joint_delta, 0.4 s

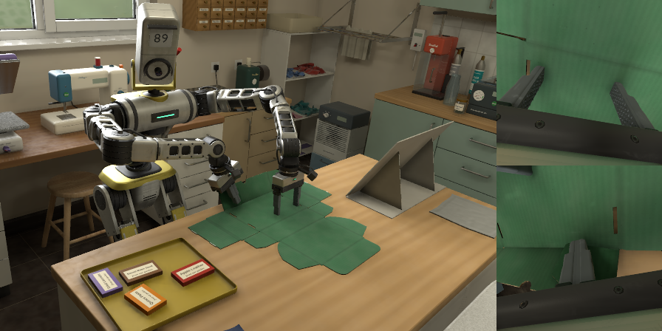R joints 95 22 -98 100 -94 59 77, 451 40 35, 20 38 -90, 11 -93 -36, 0. L joints 106 24 -122 70 -69 69 40, 563 171 15, 8 0 -100, 2 -100 0, 90. Torso joints 380. Base. Camera 1402 -932 756, -63 67 -40, 70 71 8

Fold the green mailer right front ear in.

R503557521466553520395500 L485496496496497489499500 T499 B500500500
